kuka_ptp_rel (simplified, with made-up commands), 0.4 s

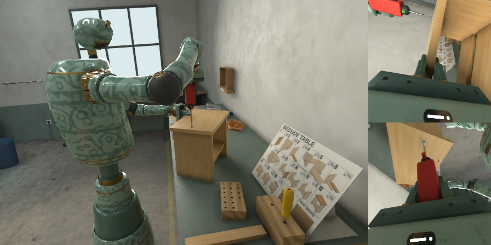R joints 92 60 -69 115 139 -97 10, 411 -187 1268, 11 49 -87, -97 23 0, 42. L joints 32 27 -45 88 138 -49 17, 472 -3 1091, 18 -98 0, 0 0 -100, 18. Torso joints 460. Base. Camera 73 -1051 1443, 31 89 -32, 93 -35 -7

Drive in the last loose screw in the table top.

R: PTP_REL {A1 -0.18, A2 -0.09, A3 -0.03, A4 -0.02, A5 -0.25, A6 0.16, A7 -0.08}
R: GRIP(31.3)
L: GRIP(0.0)
